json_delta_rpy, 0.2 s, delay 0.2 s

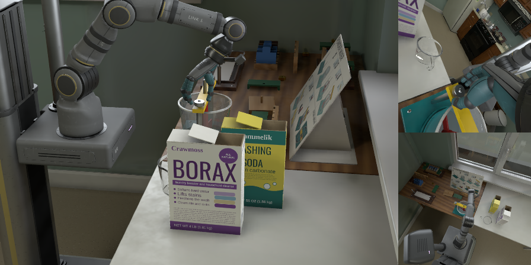R 419 -4 184, 0 0 -100, -88 -48 0, 41, tips 13 12 104, 18 66 105, 3 66 105. Base. Camera 681 -1574 821, -15 89 -42, 99 16 -1

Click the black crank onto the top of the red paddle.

{"arm": {"position": {"x": -0.4, "y": -0.4, "z": 0.8}}}
